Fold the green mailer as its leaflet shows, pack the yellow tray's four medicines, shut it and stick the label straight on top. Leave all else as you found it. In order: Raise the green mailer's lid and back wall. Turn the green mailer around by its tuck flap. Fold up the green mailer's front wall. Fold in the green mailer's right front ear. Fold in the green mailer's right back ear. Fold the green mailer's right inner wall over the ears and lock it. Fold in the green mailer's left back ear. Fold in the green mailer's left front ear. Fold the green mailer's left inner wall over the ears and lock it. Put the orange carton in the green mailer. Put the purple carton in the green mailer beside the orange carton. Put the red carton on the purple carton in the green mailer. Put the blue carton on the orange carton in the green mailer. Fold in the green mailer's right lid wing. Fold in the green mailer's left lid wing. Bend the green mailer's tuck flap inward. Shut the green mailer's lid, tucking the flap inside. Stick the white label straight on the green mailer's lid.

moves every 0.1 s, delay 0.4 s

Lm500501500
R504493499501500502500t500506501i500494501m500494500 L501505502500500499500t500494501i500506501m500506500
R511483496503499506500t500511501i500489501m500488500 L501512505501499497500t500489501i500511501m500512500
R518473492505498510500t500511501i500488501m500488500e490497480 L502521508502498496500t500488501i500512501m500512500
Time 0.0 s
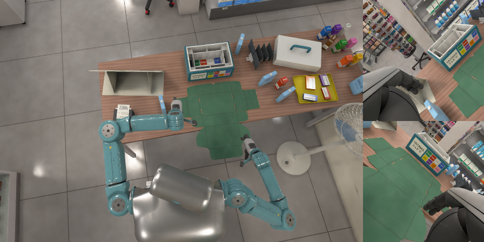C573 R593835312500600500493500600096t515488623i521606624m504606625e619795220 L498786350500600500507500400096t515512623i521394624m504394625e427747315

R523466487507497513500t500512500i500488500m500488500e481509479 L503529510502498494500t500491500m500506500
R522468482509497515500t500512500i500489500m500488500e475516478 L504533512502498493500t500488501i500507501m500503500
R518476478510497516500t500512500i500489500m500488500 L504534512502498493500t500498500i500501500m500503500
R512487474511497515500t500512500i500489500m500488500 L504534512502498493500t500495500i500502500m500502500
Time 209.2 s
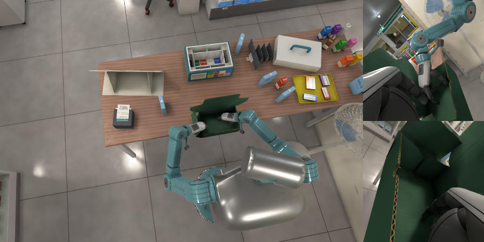C573 R574870362499600501408498540049t515501624i515586625m506544572e649836308 L531838340527595515416531455026t514484625i515429625m506456574e490836265

L473500507504512489500
L476504506504513489500
L477506506504514489500
L478506506503513490500
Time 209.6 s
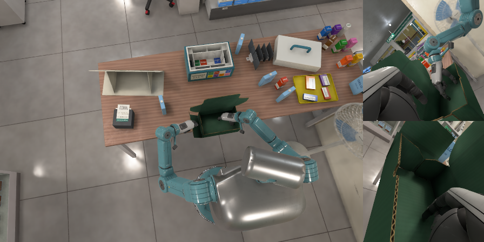C573 R574870362499600501408498540049t515501624i515586625m506544572e649836308 L517832343536591518419541457021t515479624i515429625m506456574e484832266

L482505504503511492500e489486515
L486505503502508494500e487486509
L492503503501504497500e491491505
L497502503500501499500
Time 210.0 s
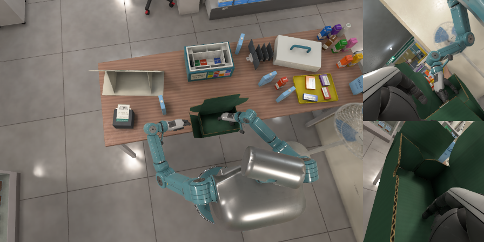C573 R574870362499600501408498540049t515501624i515586625m506544572e649836308 L507832345554583515421556476020t515478625i515429625m506456574e481828273

hold
hold
L502509502e498499498
L504517503e497499496
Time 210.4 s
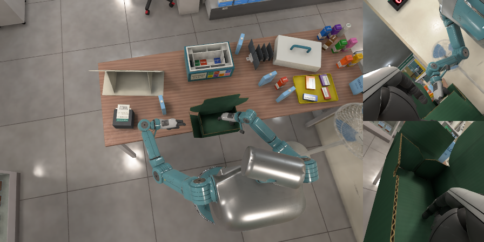C573 R574870362499600501408498540049t515501624i515586625m506544572e649836308 L502833345563576511424564488020t515477625i515429625m506456574e477823277

L507525503e501502497
L509531504e506506499
L510533504
L511531504
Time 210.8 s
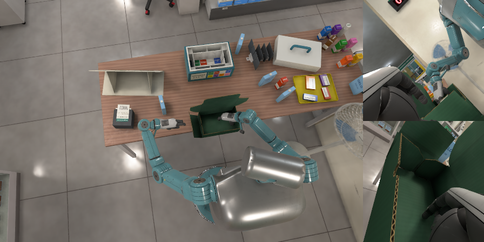C573 R574870362499600501408498540049t515501624i515586625m506544572e649836308 L502834346563576511424564488020t515477625i515429625m506456574e477823277

L518521505
L523510506
L526502507
L526498506
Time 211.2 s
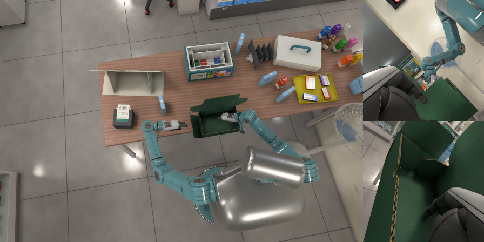C573 R574870362499600501408498540049t515501624i515586625m506544572e649836308 L506845346564576511425565488020t515477625i515429625m506456574e478825276

L526497506
L526499506
L527503506
L526506506
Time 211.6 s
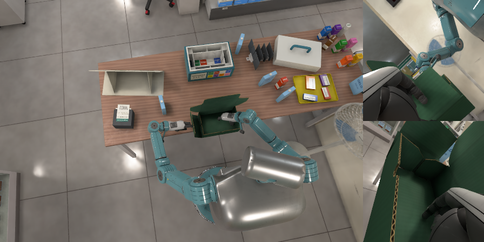C573 R574870362499600501408498540049t515501624i515586625m506544572e649836308 L515851348563577511424564488020t515477625i515429625m506456574e483828276

L523509506499500501500
L520510505499500503500
L515510504499500508500
L510508503498500512500
